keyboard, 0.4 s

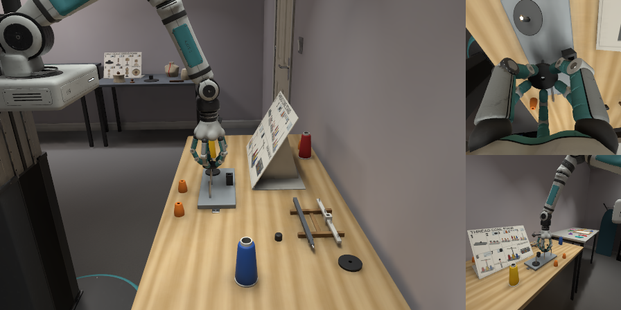R -84 477 1091, 0 100 0, 32 0 -95, 42, tips 0 -28 145, 29 -10 146, 18 23 146, -17 24 146, -29 -10 146. Base. Camera 589, -1 39 92, 100 2 0

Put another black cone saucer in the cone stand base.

> d1 f12 w1 x15
